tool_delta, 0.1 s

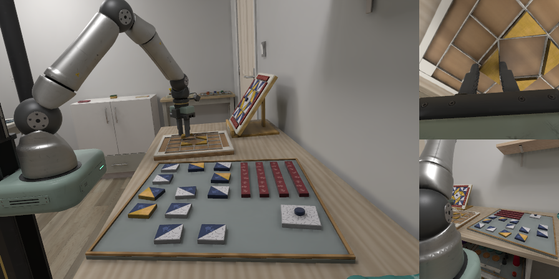R -132 287 1147, 0 100 0, 73 0 -68, 33. Base. Camera 337, -2 27 96, 100 7 0

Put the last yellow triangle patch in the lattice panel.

R500500502500500500499 B500500500
